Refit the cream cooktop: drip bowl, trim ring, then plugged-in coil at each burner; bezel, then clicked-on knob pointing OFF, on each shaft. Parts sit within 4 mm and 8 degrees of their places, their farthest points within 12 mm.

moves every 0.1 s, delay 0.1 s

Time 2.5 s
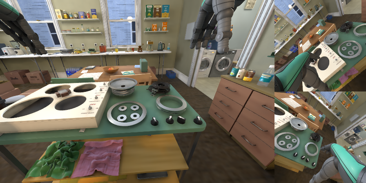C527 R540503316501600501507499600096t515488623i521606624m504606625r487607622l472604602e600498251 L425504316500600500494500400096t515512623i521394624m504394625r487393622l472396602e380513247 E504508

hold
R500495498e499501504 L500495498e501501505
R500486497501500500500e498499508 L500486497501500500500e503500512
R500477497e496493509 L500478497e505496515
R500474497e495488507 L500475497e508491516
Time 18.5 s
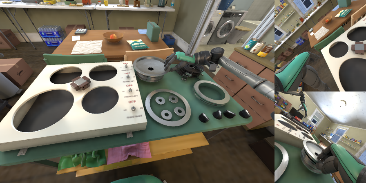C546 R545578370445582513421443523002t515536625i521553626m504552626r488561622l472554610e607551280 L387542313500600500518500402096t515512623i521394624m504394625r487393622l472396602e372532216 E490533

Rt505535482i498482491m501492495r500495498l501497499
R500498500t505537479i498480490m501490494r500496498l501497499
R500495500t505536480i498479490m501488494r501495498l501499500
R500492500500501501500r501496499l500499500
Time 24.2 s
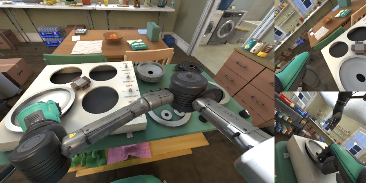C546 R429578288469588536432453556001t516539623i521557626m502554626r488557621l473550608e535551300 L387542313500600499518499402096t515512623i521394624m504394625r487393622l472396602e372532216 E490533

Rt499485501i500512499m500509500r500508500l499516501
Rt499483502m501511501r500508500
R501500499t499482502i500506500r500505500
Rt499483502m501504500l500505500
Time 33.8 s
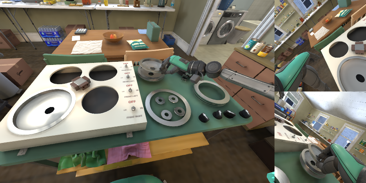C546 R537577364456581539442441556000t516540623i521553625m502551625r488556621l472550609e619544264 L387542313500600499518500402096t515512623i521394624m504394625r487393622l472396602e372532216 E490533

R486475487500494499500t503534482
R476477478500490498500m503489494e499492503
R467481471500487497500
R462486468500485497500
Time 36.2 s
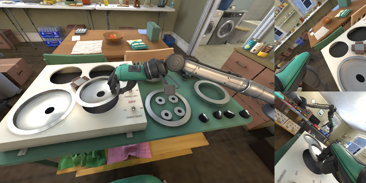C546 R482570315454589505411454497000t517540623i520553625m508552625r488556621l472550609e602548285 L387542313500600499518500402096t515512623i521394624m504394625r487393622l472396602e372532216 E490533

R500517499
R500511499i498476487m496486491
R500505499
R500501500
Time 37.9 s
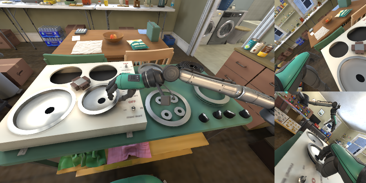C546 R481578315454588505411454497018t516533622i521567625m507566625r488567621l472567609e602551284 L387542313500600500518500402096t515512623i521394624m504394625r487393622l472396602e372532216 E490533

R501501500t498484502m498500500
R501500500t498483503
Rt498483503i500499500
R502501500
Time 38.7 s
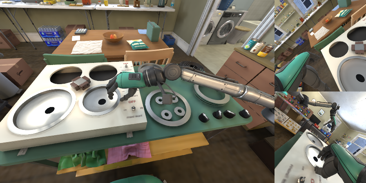C546 R482576314454589505411454497027t514524625i521566626m504566625r488567621l472569609e603550284 L387542313500600499518500402096t515512623i521394624m504394625r487393622l472396602e372532216 E490533

R505501499
R505500499t500492501
R504494500t501494501
R503488501t501496501
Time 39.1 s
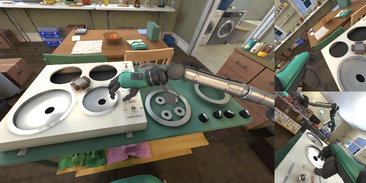C546 R484575314454589505411454497032t513519625i521566626m504566625r488567621l472569609e604550283 L387542313500600500518500402096t515512623i521394624m504394625r487393622l472396602e372532216 E490533

R508482507499503498500t501504500
R515481515499507496500t501510499
R525487524499511494500t501510499
R531495530498514493500t500507499e511484491
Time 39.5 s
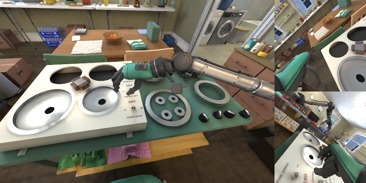C546 R489568319458590507410458504029t515522625i521566626m504566625r488567621l472569609e606546282 L387542313500600500518500402096t515512623i521394624m504394625r487393622l472396602e372532216 E490533

R534500534497516492500
R535504534496516492500
R535507534496516492500
R535508535496516492500
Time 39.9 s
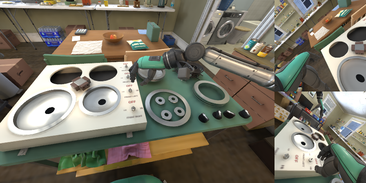C546 R505569334471595511409469527024t515527625i521566626m504566625r488567621l472569609e610541279 L387542313500600500518500402096t515512623i521394624m504394625r487393622l472396602e372532216 E490533

R535508535496516493500
R535509535495516493500
R534511535494516493500
R533512534494515494500
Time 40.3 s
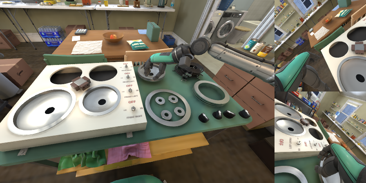C546 R521573349483598509416481551024t515527625i521566626m504566625r488567621l472569609e611540278 L387542313500600500518500402096t515512623i521394624m504394625r487393622l472396602e372532216 E490533

R531511531495514495500e496497505
R527509527496512495500e496497505
R520506520497509497500e496498505
R513506513498506498500
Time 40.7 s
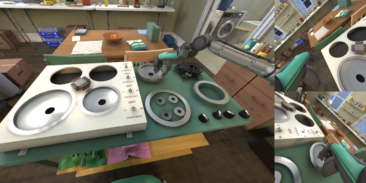C546 R534578362492600503427492568024t515527625i521566626m504566625r488567621l472569609e609539280 L387542313500600500518500402096t515512623i521394624m504394625r487393622l472396602e372532216 E490533

R507502507499503499500
hold
hold
hold
hold
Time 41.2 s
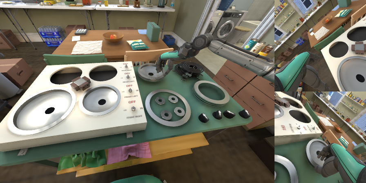C546 R536579364493600502430494571024t515527625i521566626m504566625r488567621l472569609e608539281 L387542313500600500518500402096t515512623i521394624m504394625r487393622l472396602e372532216 E490533

R503506502500500499500
R506512503500500498500
R505515502
R502515501
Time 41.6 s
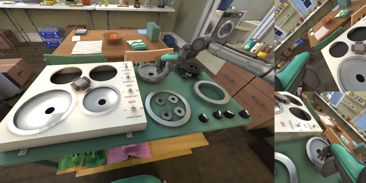C546 R538583365495600502429495571024t515527625i521566626m504566625r488567621l472569609e608540281 L387542313500600499518500402096t515512623i521394624m504394625r487393622l472396602e372532216 E490533

R501513500
R500510500
R500505500
hold
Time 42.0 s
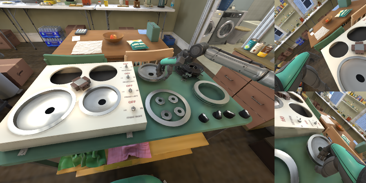C546 R538588365495600502429495571024t515527625i521566626m504566625r488567621l472569609e608542281 L387542313500600499518500402096t515512623i521394624m504394625r487393622l472396602e372532216 E490533

hold
Rt500506500i500494500m500495500r499496500l500495500
hold
Rt500506500i500494500m500495500r500496500l500494500
Rt500506500i500494500m500495500r500495500l501494500
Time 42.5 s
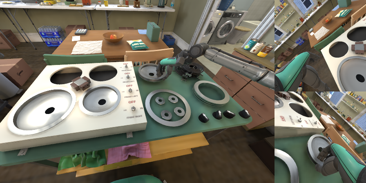C546 R538588365495600502429495571015t515532625i521561626m504562625r487564621l472565609e608542281 L387542313500600499518500402096t515512623i521394624m504394625r487393622l472396602e372532216 E490533

Rt500506500i500494500m500495500l500494500
Rt500500499i500493500m500495500r500495500l500494500
Ri500499499m500495500r500501500l500494500
Rt500500499m500495500l500494500
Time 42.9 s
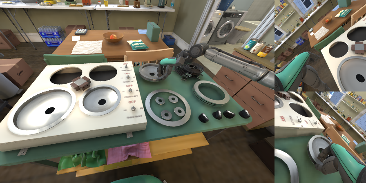C546 R538588365495600502429495571010t515532625i521557627m504556625r487560622l472558609e608542281 L387542313500600500518500402096t515512623i521394624m504394625r487393622l472396602e372532216 E490533

Rm500495500
Rt500507498i500494499m500500499r500499500l500496500
Rt500510498i499493499m500500499r500499500
hold
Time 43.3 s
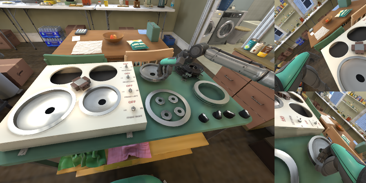C546 R538588365495600502429495571010t515531625i521556626m504555626r487561622l472552609e608542281 L387542313500600500518500402096t515512623i521394624m504394625r487393622l472396602e372532216 E490533

R500500499501500501500t500508498m500498499r500499500
R500499499503500503500
R501498499506500507500
R502497499509500510500
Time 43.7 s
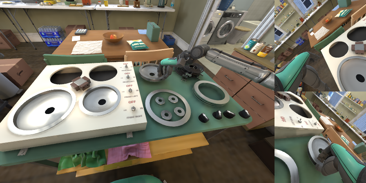C546 R538588365491599506430490570008t515532625i521555626m504555625r487560622l472551609e609542280 L387542313500600499518500402096t515512623i521394624m504394625r487393622l472396602e372532216 E490533

R502498498511499512500
R502498498512499512500
R501499498512500512500
R501499498512500512500i500495498r500499500l500499500
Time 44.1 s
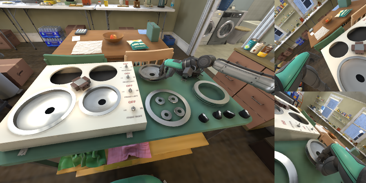C546 R538587365474594522432466566004t515534624i521554626m504554625r487560622l472551609e615543272 L387542313500600500518500402096t515512623i521394624m504394625r487393622l472396602e372532216 E490533

R501499499512499513500
R501500499512499513500t500502500i500496499m500501500
R502500500509501509500m500501500r500499500
R502500500505501504500t501503500
